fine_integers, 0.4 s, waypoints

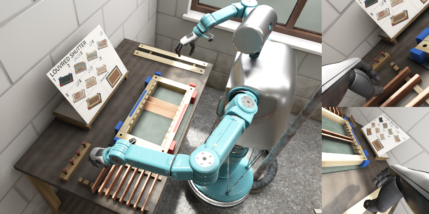R 442 -240 122, 0 0 -100, 86 50 0, 49, tips 15 14 124, 21 79 126, 4 79 125. L 536 552 81, 0 0 -100, -100 0 0, 15, tips 15 -32 125, 21 -62 125, 4 -62 126. Base. Camera 192 948 1040, 19 -62 -76, -93 -36 7
44230,-24042,12210,-15635,-27233,-13,4931,1537,1447,12418,2131,7867,12574,441,7888,12537,53633,55207,8089,-22135,22241,-48,1514,1509,-3165,12488,2060,-6157,12539,445,-6203,12553,0,0,0

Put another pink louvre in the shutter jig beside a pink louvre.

44226,-24039,12213,-15634,-27234,-13,4990,1553,1410,12415,2125,7819,12573,443,7846,12535,53487,55083,5515,-22118,22252,-33,1400,1516,-3409,12488,2110,-6004,12540,447,-6052,12552,9,3,-2
